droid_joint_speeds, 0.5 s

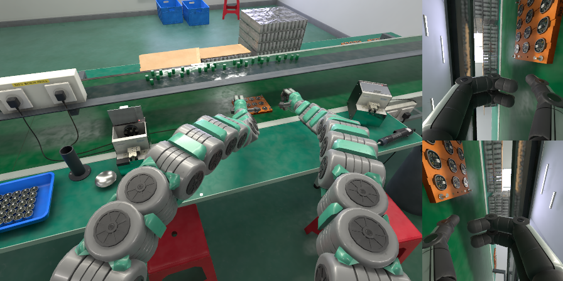R joints 9 28 4 10 -62 -14 47, 1050 -300 121, 94 31 -15, 14 5 99, 29, tips 0 -67 145, 12 -21 106, -12 -21 106. L joints -17 26 -8 13 57 -15 -37, 987 -74 120, 99 8 -15, -15 -1 -99, 29, tips 0 66 145, 12 21 107, -12 21 107. Camera 33 4 749, 72 4 -69, 5 -100 0

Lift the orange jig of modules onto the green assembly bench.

[0.16, 0.21, -0.16, -0.28, -0.44, 0.10, 0.66, 0.77, 0.000, 0.000, 0.000, 0.000, 0.000, 0.000, 0.000, 0.000, 0.000, -0.07, 0.15, 0.12, -0.16, 0.00, 0.06, -0.25, 0.77, 0.000, 0.000, 0.000, 0.000, 0.000, 0.000, 0.000, 0.000, 0.000]
